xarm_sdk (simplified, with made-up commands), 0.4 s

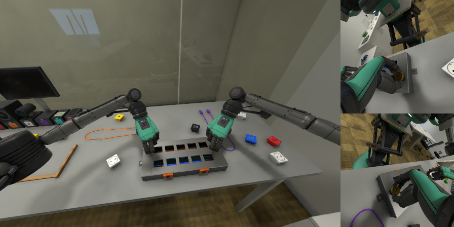R 481 -158 871, 0 1 -100, -77 64 0, 20, tips 14 30 123, 24 65 125, 6 65 124, -10 41 63, -21 39 57. L 449 141 869, 1 -2 -100, 81 59 0, 20, tips 15 -30 123, 24 -66 125, 6 -63 124, -10 -40 64, -21 -39 57. Base. Head 5 29. Camera 160 9 1281, 79 8 -61, 9 -100 -1
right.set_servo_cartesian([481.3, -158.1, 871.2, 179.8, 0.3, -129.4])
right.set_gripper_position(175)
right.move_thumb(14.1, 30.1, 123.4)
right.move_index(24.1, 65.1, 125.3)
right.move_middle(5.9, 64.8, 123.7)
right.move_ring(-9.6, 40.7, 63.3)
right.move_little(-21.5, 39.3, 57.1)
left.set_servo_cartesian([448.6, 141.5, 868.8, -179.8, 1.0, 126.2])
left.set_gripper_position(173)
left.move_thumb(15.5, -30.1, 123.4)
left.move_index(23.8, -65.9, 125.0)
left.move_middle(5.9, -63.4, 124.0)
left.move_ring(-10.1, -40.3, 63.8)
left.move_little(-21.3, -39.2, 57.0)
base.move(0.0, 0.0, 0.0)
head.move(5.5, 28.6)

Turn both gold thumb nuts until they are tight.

right.set_servo_cartesian([480.9, -158.1, 871.9, 179.9, 0.3, -129.6])
right.set_gripper_position(263)
right.move_thumb(15.1, 24.6, 124.6)
right.move_index(24.1, 69.4, 125.9)
right.move_middle(5.9, 70.2, 124.6)
right.move_ring(-9.6, 40.7, 65.4)
right.move_little(-21.4, 39.3, 59.2)
left.set_servo_cartesian([448.2, 141.4, 869.4, -180.1, 0.8, 112.2])
left.set_gripper_position(269)
left.move_thumb(14.5, -23.1, 124.4)
left.move_index(23.8, -70.2, 125.5)
left.move_middle(6.4, -68.9, 124.8)
left.move_ring(-10.1, -40.4, 65.6)
left.move_little(-21.3, -39.2, 59.0)
